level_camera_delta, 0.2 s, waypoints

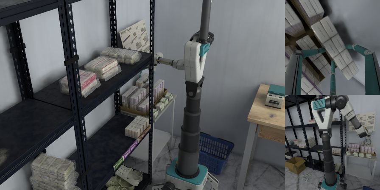R 19 1298 2599, -39 90 20, -1 -22 98, 61, tips 0 -30 198, 44 25 201, -26 17 199. Base. Camera 2117, 0 49 87, 100 0 0

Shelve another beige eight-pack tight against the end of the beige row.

R521448489500499500512t500474502i479488498m478505501 B500500500
